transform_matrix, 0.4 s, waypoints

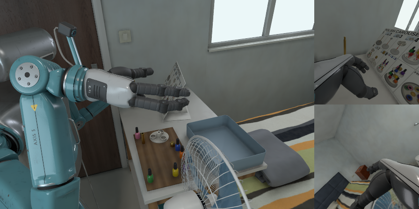R 520 -299 641, 86 48 -18, 48 -87 -6, 96, tips 15 -12 123, 21 106 124, 4 106 125. L 410 621 105, 77 -3 -64, -4 -100 0, 59, tips 15 -12 124, 24 -86 126, 6 -85 125. Base. Camera 507 -663 805, 0 87 -50, 100 -3 -5
right matrix: 0.185 0.481 0.857 0.520 0.035 -0.874 0.484 -0.299 0.982 -0.059 -0.179 0.641; gripper: 0.096; thumb: 0.015 -0.012 0.123; index: 0.021 0.106 0.124; middle: 0.004 0.106 0.125
left matrix: 0.636 -0.041 0.771 0.410 -0.025 -0.999 -0.033 0.621 0.771 0.002 -0.636 0.105; gripper: 0.059; thumb: 0.015 -0.012 0.124; index: 0.024 -0.086 0.126; middle: 0.006 -0.085 0.125
base: 0.000 0.000 0.000

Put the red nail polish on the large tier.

right matrix: 0.185 0.482 0.856 0.520 0.035 -0.874 0.484 -0.299 0.982 -0.059 -0.179 0.641
left matrix: 0.620 -0.211 0.756 0.454 -0.128 -0.977 -0.168 0.528 0.774 0.007 -0.633 0.130; gripper: 0.032; thumb: 0.015 -0.023 0.124; index: 0.024 -0.072 0.126; middle: 0.006 -0.072 0.125
